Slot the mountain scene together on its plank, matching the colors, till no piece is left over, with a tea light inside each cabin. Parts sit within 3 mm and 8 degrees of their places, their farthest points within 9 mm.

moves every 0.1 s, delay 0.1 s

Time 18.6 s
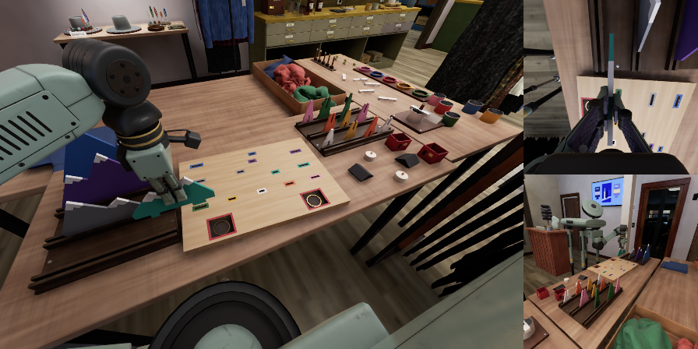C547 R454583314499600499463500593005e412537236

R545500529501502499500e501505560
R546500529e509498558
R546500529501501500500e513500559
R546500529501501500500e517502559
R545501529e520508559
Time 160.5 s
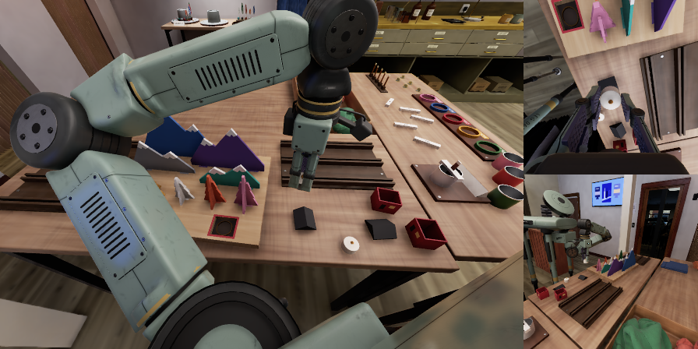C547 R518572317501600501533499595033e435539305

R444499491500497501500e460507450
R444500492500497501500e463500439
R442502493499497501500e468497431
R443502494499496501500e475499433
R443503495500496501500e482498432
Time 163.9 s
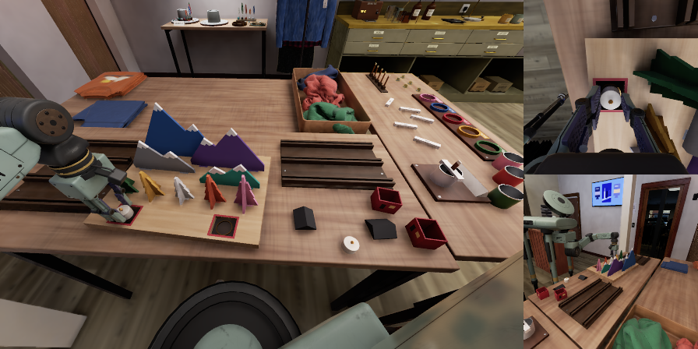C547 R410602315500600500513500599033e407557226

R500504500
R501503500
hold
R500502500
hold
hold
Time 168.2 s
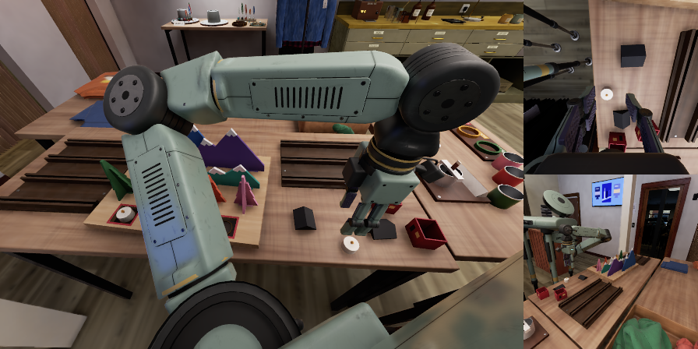C547 R545583299499600500505500600049e459538320

R512532496e510513510
R504523499
R501514500
R500507500
hold
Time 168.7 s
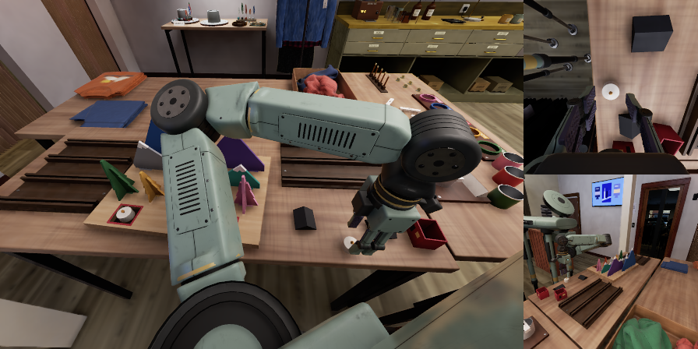C547 R552598297499600500505500600049e467544326

hold
hold
hold
R500507500
R500513501
R500515501
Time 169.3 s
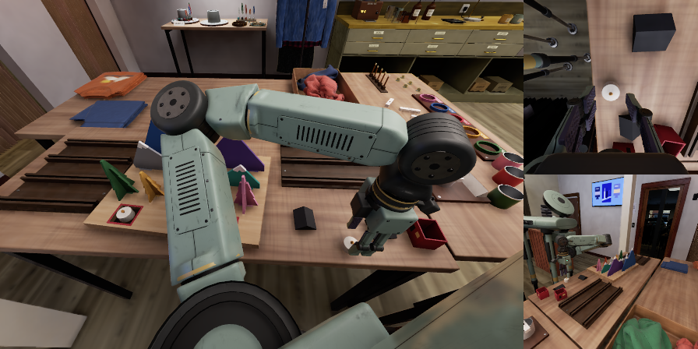C547 R552601297500600500505500600049e467545327

R500513500500500500480
R500510500
R500506500
R500503500
hold
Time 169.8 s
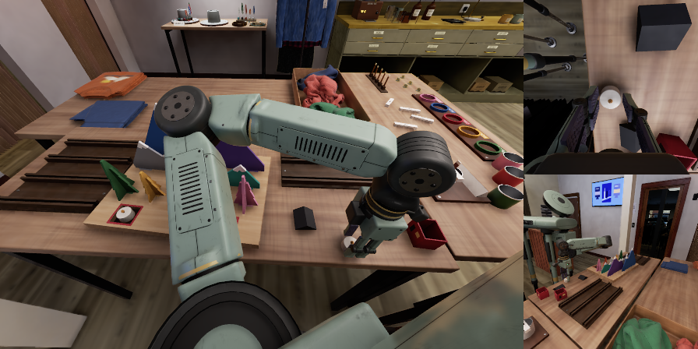C547 R552606297500600500505500600035e467547327

hold
R500490500
R499478500500500500495
R497466502
R493460505
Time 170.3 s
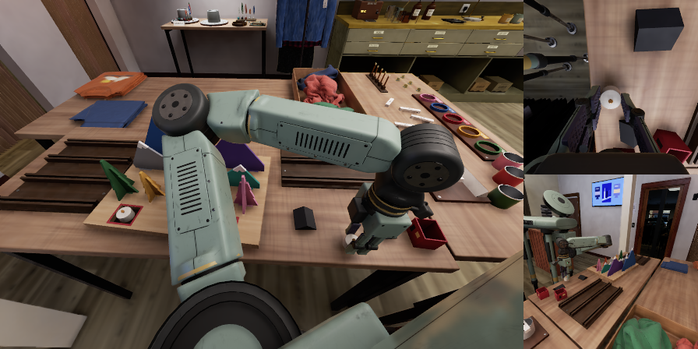C547 R552600297500600500505500600033e466544326

R482458511500500500500
R471461517e471502489
R463468519500501500500
R457473520
R454478519500502501500e456499473
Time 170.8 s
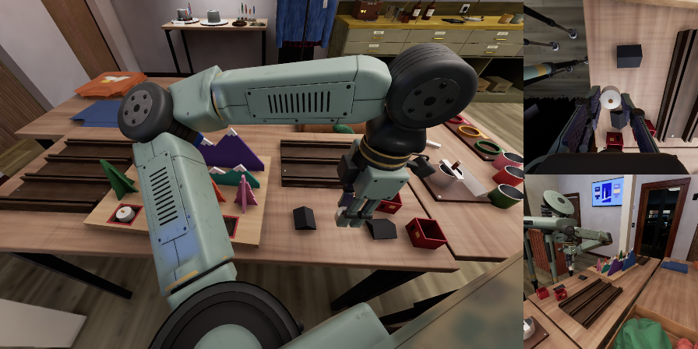C547 R540580303501600500505500600033e454544321

R450482517e452491462
R448487513500501501500e452494458
R447491510500501501500e454498454
R447495506500502501500e458499450
R446498503500502501500e460498443
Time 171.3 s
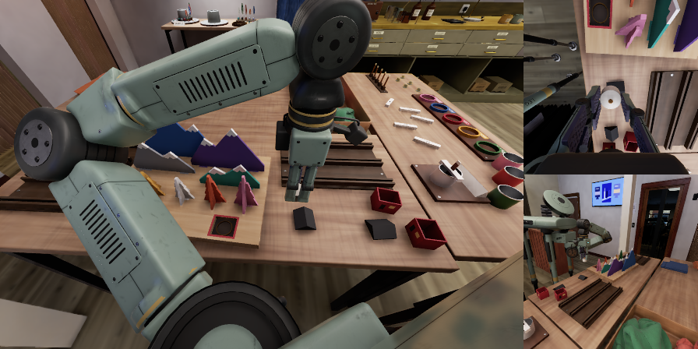C547 R514572311501600500508500600033e430543301

R445502499e464496435
R446507495500501501500e469502435
R452516492500502501500e475506438
R457526492e481507439
R468538493e485512452
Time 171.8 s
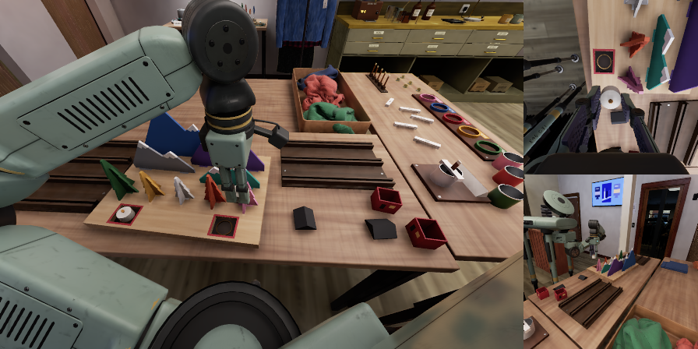C547 R486575310501600500511500599033e411545269

R480544495e491510464
R490541497e495507477
R496531498e497509490
R499521499e497509497
R500513500e498506499
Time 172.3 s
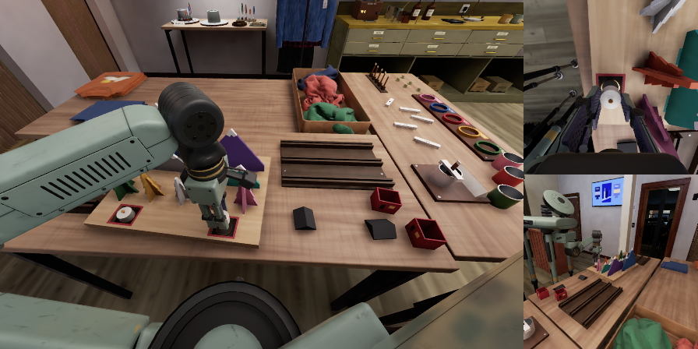C547 R475595307500600500512500599033e406550251

R500506500
hold
R500500500500501500500
hold
hold
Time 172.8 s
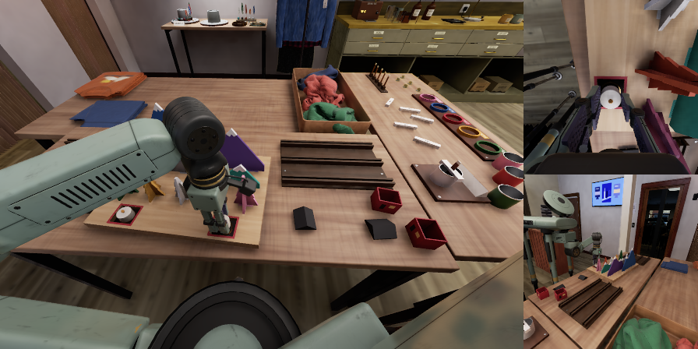C547 R475599307500600500512500599033e406552251

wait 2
R501502500
R501504500
R500505500
R500506500
R500506500
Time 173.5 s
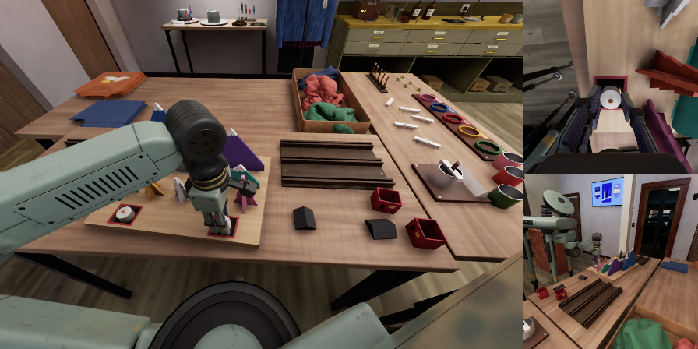C547 R476600307500600500512500599033e406553252

R500506500
R500505500
R500504500
hold
R500502500
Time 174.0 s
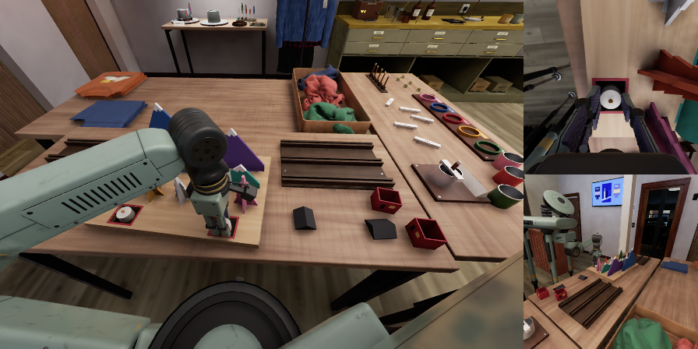C547 R476603307500600500512500599033e405554252

hold
hold
R500501500
R500500500500500500516
hold
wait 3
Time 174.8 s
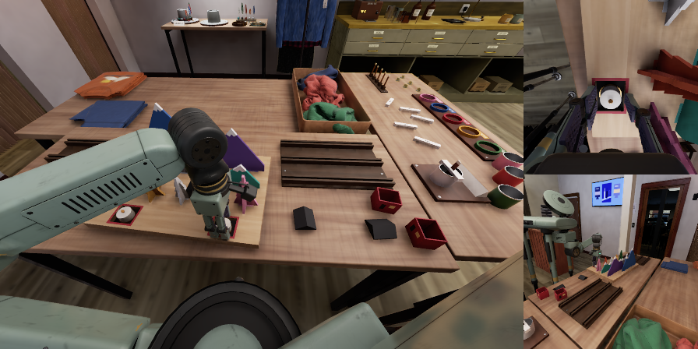C547 R476603307500600500512500599049e406553252

hold
R500498500
R500489500
R500477500
R501463500
R503453501
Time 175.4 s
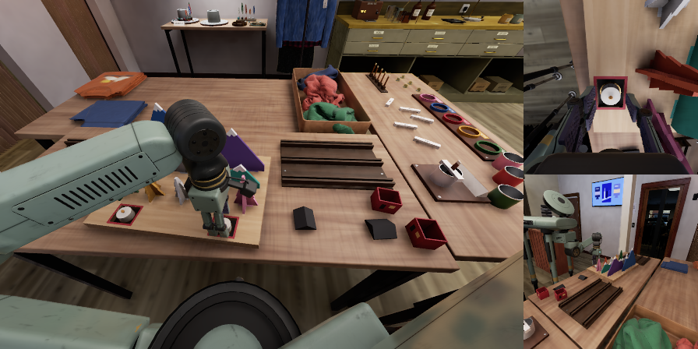C547 R476598307500600500512500599049e406552251

R512450502
R523454504500501500512
R536466507e521463526
R546478509499502500500e523470540
R551488509e523488559
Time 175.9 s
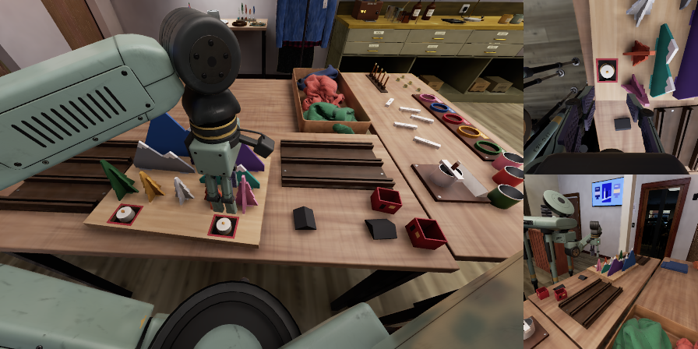C547 R488573310500600500513500599059e416533264

R553495510500502499500e525496564
R554499510501502499500e531500565
R555500510500502499500e536504565
R554502510500502499500e541506560
R554504510500502499500e545503551
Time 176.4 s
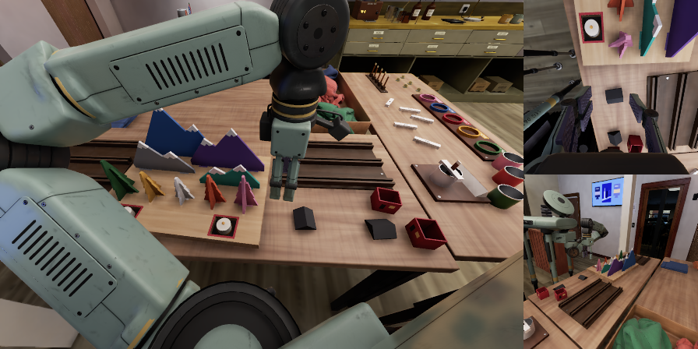C547 R513571314500600500517500599061e429533292

R553506510501502499500e547504545
R555507510501502499500e550506542
R555509510501502499500e550504534
R553510510501502499500e551510532
R552512510500503499500e550511528
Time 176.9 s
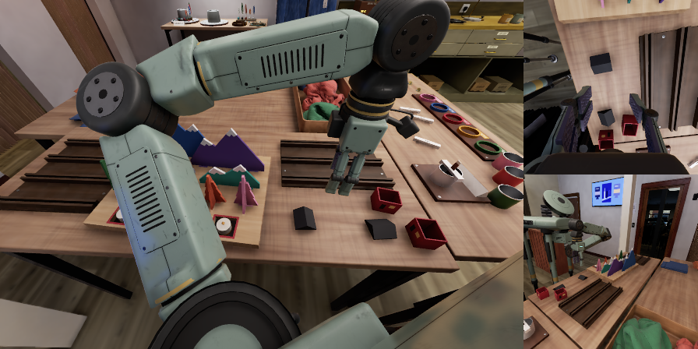C547 R542574319500600500520500598061e455534316

R552515510e549506520
R551518510501502499500e546504514
R550520509501502499500
R548525510501502499500
R543527509
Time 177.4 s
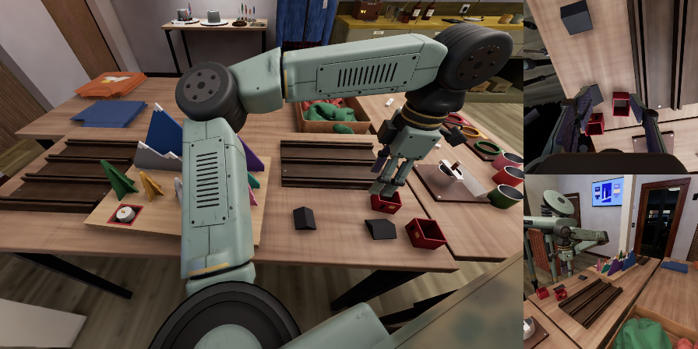C547 R570582324500600499525501597061e482538327

R532526507501501499500
R520523505
R510517503500501499500
R504510502
R501505501
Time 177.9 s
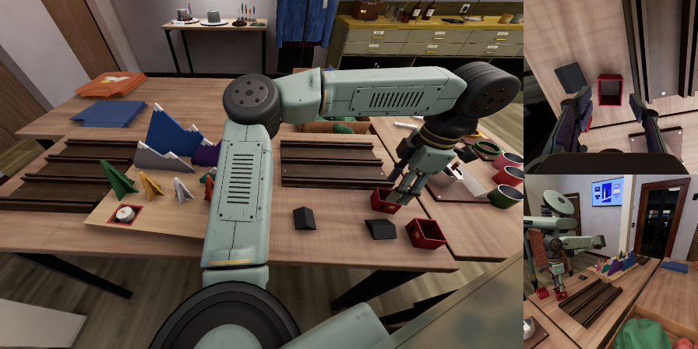C547 R585595327500600500526501596061e496544330

hold
hold
hold
hold
R499506499
R498513498
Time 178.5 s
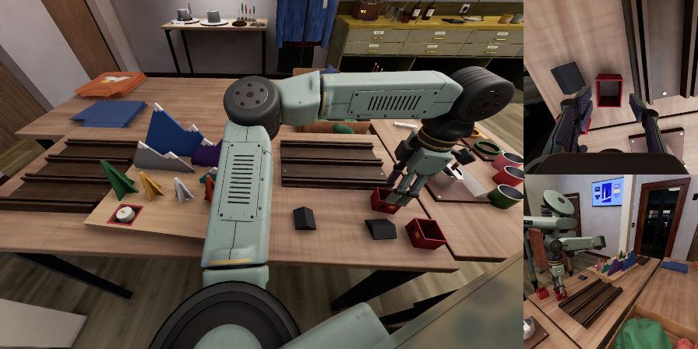C547 R586596328500600500527500596061e496544330

R498515499
R499512499500500500475
R500509500
R500507500
hold
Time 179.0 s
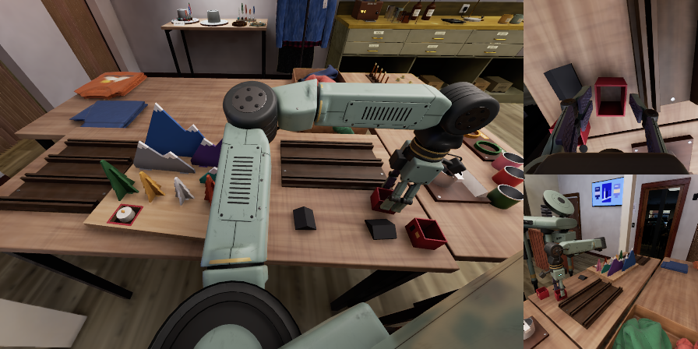C547 R585602327500600500526500596061e495547331

hold
hold
hold
hold
hold
